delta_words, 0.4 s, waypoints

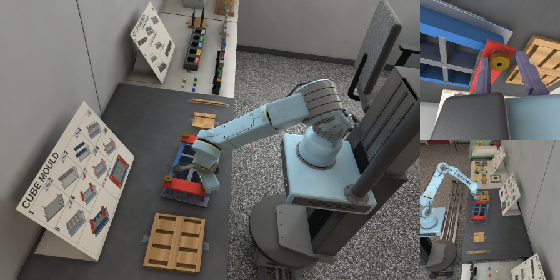R 57 835 606, 0 100 0, 35 0 -94, 38. Base. Camera 928, 7 71 70, 100 -10 0

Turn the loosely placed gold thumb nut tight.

R right 14 up 66 away 8 tipleft 1 open 34 B500500500
